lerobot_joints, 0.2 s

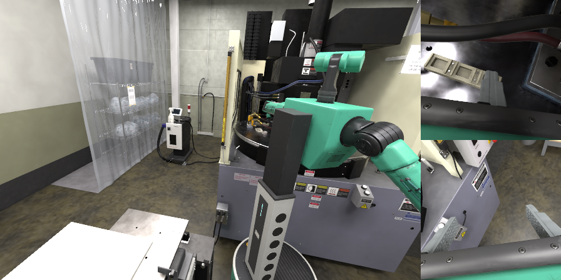R joints 25 43 -20 127 -144 82 34, 588 -261 1128, 70 17 -69, 16 -98 -8, 110. L joints 66 78 -82 37 -124 46 63, 439 1050 1080, 8 74 -67, 99 -12 -1, 0. Torso joints 784. Base. Camera -696 -698 1544, 24 91 -35, 97 -24 5
{"right_j1.pos": 24.5, "right_j2.pos": 43.4, "right_j3.pos": -20.5, "right_j4.pos": 127.3, "right_j5.pos": -143.8, "right_j6.pos": 81.7, "right_j7.pos": 34.5, "right_grip.pos": 100, "left_j1.pos": 65.8, "left_j2.pos": 77.8, "left_j3.pos": -81.9, "left_j4.pos": 37.0, "left_j5.pos": -123.9, "left_j6.pos": 45.9, "left_j7.pos": 63.4, "left_grip.pos": 0, "t1.pos": 783.8, "forward.pos": 0.0, "left.pos": 0.0, "turn_left.pos": 0.0}

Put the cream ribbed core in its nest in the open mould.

{"right_j1.pos": 24.5, "right_j2.pos": 43.4, "right_j3.pos": -20.5, "right_j4.pos": 127.3, "right_j5.pos": -143.8, "right_j6.pos": 81.7, "right_j7.pos": 34.5, "right_grip.pos": 100, "left_j1.pos": 65.3, "left_j2.pos": 77.2, "left_j3.pos": -81.9, "left_j4.pos": 35.7, "left_j5.pos": -123.3, "left_j6.pos": 45.1, "left_j7.pos": 62.9, "left_grip.pos": 0, "t1.pos": 783.8, "forward.pos": -0.1, "left.pos": 0.0, "turn_left.pos": 0.0}
